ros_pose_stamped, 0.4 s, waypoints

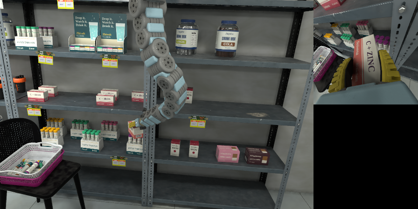R 470 115 813, 66 51 -55, 55 -83 -11, 66. Base. Camera -986 -146 1473, 94 8 -32, 9 -100 4
pose: {position: {x: 0.4700, y: 0.1149, z: 0.8134}, orientation: {x: -0.848, y: -0.230, z: -0.440, w: 0.183}}
gripper: {position: 0.0657}
base: {forward: 0.0000, left: 0.0000, turn_left: 0.000}

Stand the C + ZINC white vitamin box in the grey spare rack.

pose: {position: {x: 0.4698, y: 0.1159, z: 0.8138}, orientation: {x: -0.848, y: -0.230, z: -0.440, w: 0.184}}
gripper: {position: 0.0569}
base: {forward: -0.0001, left: -0.0233, turn_left: 0.037}
